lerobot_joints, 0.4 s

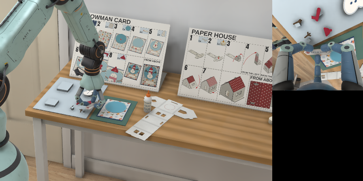R joints -1 39 103 0 29 39, 472 10 34, 1 0 -100, 79 -62 0, 26, tips 0 -21 132, 17 8 132, -20 11 133. Torso joints 244. Base. Camera -719 -980 1014, 72 47 -50, 57 -82 5
{"j1.pos": -1.1, "j2.pos": 38.6, "j3.pos": 103.2, "j4.pos": 0.0, "j5.pos": 28.6, "j6.pos": 39.1, "grip.pos": 18, "thumb_x.pos": 0.0, "thumb_y.pos": -20.9, "thumb_z.pos": 132.0, "index_x.pos": 17.0, "index_y.pos": 8.0, "index_z.pos": 132.0, "middle_x.pos": -19.5, "middle_y.pos": 11.4, "middle_z.pos": 133.3, "t1.pos": 243.7, "forward.pos": 0.0, "left.pos": 0.0, "turn_left.pos": 0.0}

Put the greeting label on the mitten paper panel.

{"j1.pos": 4.1, "j2.pos": 40.7, "j3.pos": 98.3, "j4.pos": 1.0, "j5.pos": 31.5, "j6.pos": 69.8, "grip.pos": 8, "thumb_x.pos": 0.0, "thumb_y.pos": -20.8, "thumb_z.pos": 131.9, "index_x.pos": 14.1, "index_y.pos": 8.0, "index_z.pos": 130.6, "middle_x.pos": -13.5, "middle_y.pos": 9.4, "middle_z.pos": 130.3, "t1.pos": 243.7, "forward.pos": -0.1, "left.pos": 0.0, "turn_left.pos": 0.0}
